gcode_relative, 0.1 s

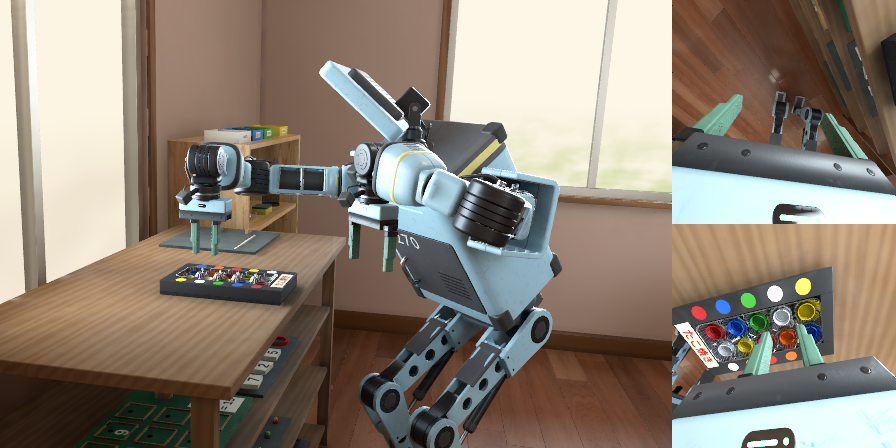R 603 -196 100, 0 -1 -100, 74 -68 1, 35. L 374 144 132, 1 0 -100, 0 -100 0, 110. Base. Camera 1149 1194 453, -54 -82 -19, -84 54 4

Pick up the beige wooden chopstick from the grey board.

T1 G91 G1 X-3.8 Y-16.7 Z0.1 A0.0 B0.0 C-1.1 S35.0
M100 (base) -0.2 6.3 1.0
